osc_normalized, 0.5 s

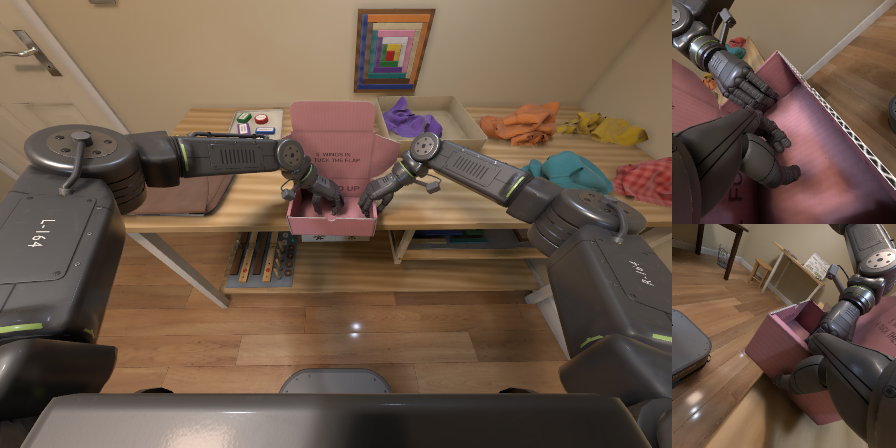R 530 -107 824, -12 8 -99, -16 98 10, 5, tips 13 40 103, 17 58 105, 3 56 104, -10 53 102, -24 75 92. L 544 25 818, 0 5 -100, -8 100 5, 26, tips 12 -20 104, 17 -58 105, 4 -58 105, -10 -59 102, -23 -61 91. Base. Head 0 52. Camera 130 0 1293, 61 0 -79, 0 -100 0

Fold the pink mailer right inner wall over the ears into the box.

[0.000, -0.006, -0.001, 0.000, 0.000, 0.000, 1.00, 0.000, 0.000, 0.000, 0.000, 0.000, 0.000, 0.000, 0.000, 0.000, 0.000, 0.000, 0.000, 0.000, 0.000, 0.000, 0.000, -0.003, 0.000, 0.000, 0.000, 0.000, 0.37, 0.000, 0.000, 0.000, 0.000, 0.000, 0.000, 0.000, 0.000, 0.000, 0.000, 0.000, 0.000, 0.000, 0.000, 0.000, 0.093, 0.218, -0.116, 0.000, 0.000]
